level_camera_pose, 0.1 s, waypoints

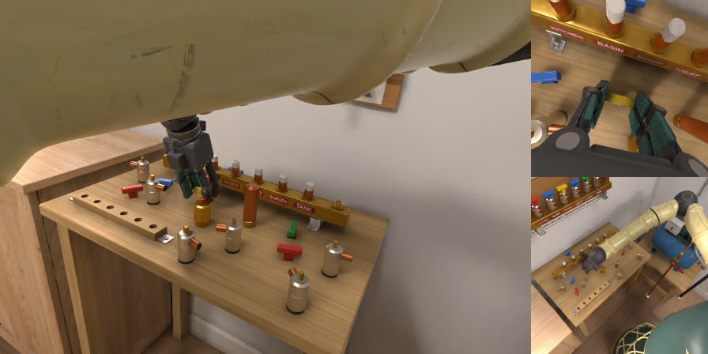R -115 330 648, 16 94 30, 88 0 -47, 45. Camera 1131, 4 40 91, 100 -9 0
R471583412516594530588500453045

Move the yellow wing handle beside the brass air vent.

R471586412516594530588500453036
